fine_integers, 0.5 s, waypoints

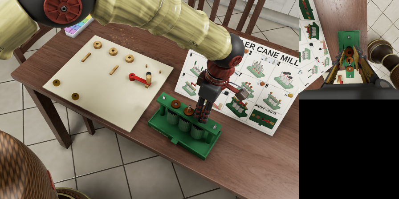R 725 -46 178, -1 0 -100, -88 -48 0, 31. Camera 356 -373 898, 26 51 -82, 90 -44 1
72534,-4580,17806,27037,-15974,-120,3080

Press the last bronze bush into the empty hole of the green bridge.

72624,-4560,17309,27051,-16067,-46,2356
